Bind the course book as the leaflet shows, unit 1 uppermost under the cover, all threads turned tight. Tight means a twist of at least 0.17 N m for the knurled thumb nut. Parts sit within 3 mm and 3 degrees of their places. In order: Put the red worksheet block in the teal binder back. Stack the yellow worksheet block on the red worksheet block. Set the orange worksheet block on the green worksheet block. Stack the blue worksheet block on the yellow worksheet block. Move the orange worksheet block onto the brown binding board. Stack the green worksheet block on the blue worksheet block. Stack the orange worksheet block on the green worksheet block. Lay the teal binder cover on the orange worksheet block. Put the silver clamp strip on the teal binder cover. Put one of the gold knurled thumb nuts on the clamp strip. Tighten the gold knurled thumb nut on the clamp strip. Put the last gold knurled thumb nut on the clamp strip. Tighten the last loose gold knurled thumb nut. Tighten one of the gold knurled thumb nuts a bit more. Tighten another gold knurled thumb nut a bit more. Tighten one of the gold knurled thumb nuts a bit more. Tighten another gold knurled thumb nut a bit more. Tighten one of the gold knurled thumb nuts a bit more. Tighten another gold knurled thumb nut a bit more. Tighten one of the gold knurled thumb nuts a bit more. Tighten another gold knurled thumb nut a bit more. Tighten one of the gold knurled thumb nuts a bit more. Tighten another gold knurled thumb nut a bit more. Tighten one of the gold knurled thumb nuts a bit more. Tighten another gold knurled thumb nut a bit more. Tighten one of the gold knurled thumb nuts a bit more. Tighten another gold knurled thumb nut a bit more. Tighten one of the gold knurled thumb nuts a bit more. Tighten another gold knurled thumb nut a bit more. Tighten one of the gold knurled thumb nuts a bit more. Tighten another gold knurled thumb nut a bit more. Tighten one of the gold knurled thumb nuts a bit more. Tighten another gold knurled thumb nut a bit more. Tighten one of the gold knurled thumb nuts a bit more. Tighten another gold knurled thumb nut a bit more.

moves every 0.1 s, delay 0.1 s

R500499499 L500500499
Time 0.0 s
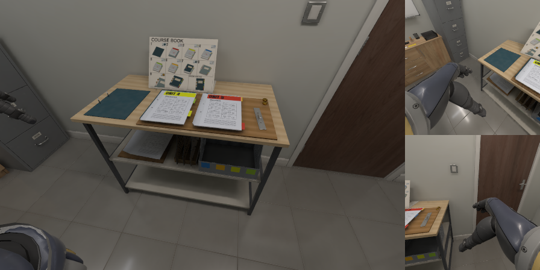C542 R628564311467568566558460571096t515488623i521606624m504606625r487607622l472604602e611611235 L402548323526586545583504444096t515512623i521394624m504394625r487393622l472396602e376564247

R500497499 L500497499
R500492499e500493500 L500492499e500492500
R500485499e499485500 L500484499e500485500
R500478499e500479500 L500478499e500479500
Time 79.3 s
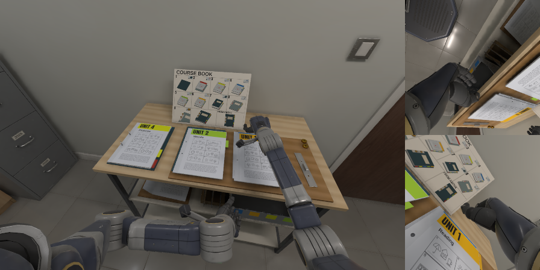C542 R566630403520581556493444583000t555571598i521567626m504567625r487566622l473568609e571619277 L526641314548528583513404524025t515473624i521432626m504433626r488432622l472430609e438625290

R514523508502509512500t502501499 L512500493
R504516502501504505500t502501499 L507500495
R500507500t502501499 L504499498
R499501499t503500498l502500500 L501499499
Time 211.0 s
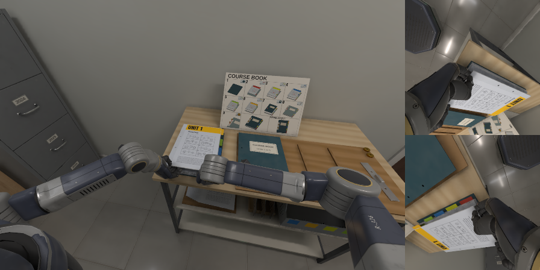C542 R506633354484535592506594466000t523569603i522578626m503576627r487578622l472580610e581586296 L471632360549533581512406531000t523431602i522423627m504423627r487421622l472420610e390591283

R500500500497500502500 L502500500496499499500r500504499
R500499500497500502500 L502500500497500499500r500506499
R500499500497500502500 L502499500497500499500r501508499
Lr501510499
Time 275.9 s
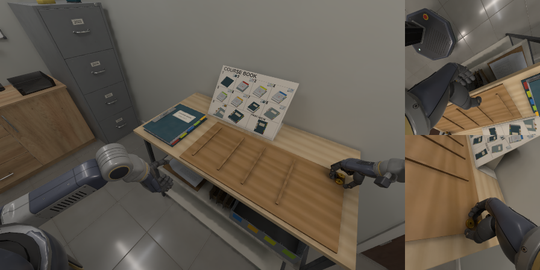C542 R638643340500600500462500592033t515523624i524571626m507571625r490541566l479538559e620595247 L466624340549543575517410540047t515484624i521422625m504422625r487422622l472420609e386593273

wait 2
Rt500503500i500494500m500496500
Rt500511501i500487500m500488500
Ri500491500m500488500
Rt500507500i500493499m499494500
Rt500504498m499498498
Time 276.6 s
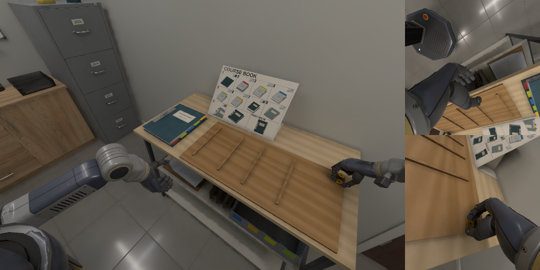C542 R638643340500600500462500592019t515528626i524562626m507563627r490541566l479538559e620595247 L466624340549543575517410540047t515484624i521422625m504422625r487422622l472420609e386593273

Rt501509496i499495498m499496497r500500498l500501499
Rt501515495i499493498m500494497r500500497l501500497
Rt501516495l501500497
Ri499492498m500493498r500500497l501501497
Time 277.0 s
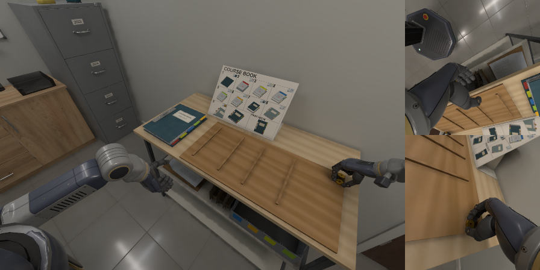C542 R638643340500600500462500592017t515529624i524561626m506563625r490541564l479539558e620595247 L466624340549543575517410540047t515484624i521422625m504422625r487422622l472420609e386593273

Rm500493497r500500497l501500497
Rt502514496i498492497l500500498
Rr500500497l500500498
hold
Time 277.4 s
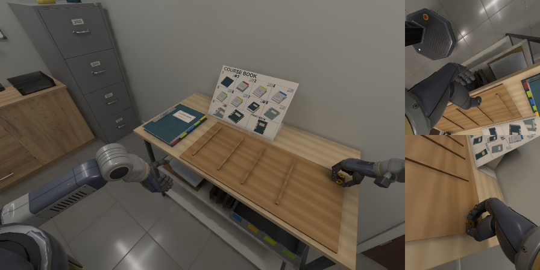C542 R638643340500600500462500592017t515530624i524560626m506563625r490540560l479539554e620595247 L466624340549543575517410540047t515484624i521422625m504422625r487422622l472420609e386593273

R499498499
R499494499r500501498l500501499
R499489499
R494484499500498500500t500506499m500498500l500501499e505491501
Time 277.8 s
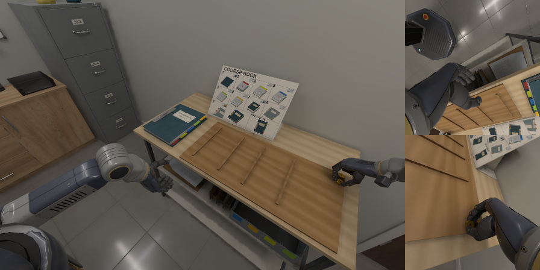C542 R638642340500600500462500592006t516536622i523556624m506559623r490541558l479540553e620594247 L466624340549543575517410540047t515484624i521422625m504422625r487422622l472420609e386593273

R486480500500495500500t499498501i500500501r499501499l500501499
R470483499500489500500t500499501i500499501m500499501l500501500
R455487498500483500500t500502500i500499500m500498500
R448490498500480500500t499495503i501505501m500502502r500498509l501498508e498502504
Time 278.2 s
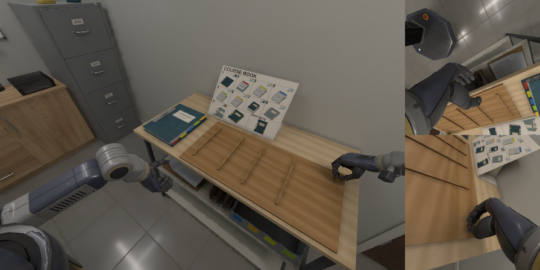C542 R628635340500600500451500587000t516540622i523553624m506556624r490542557l478541552e621592246 L466624340549543575517410540047t515484624i521422625m504422625r487422622l472420609e386593273

R446492498500480500500e498500507
R454494498500483501500i501504501e498500508
R476497498500491501500l500500502e498501506
R494498499
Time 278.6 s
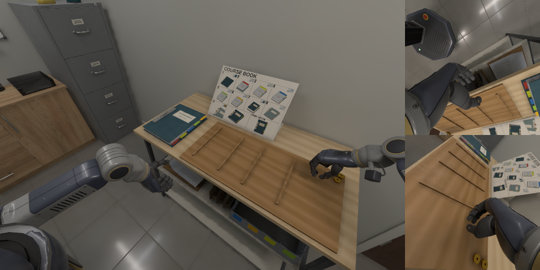C542 R609632340501600500431500572007t515536625i524558625m506558625r490540565l479539559e621593248 L467624340549543575517410540047t515484624i521422625m504422625r487422622l472420609e386593273

hold
R500499499500500500500
R506500500500503500500t500491500i500509500m500509500
R517501501500508500500t500487500i500513500m500513500
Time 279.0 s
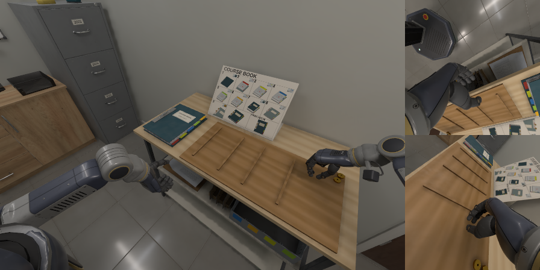C542 R608632340500600500429500571008t515535625i524558625m506558625r490540566l479539560e620593248 L466624340549543575517410540047t515484624i521422625m504422625r487422622l472420609e386593273

R532503502500514500500
R545505503500520500500
R550506503500521500500e502496498
R547507503500518500500e502494501
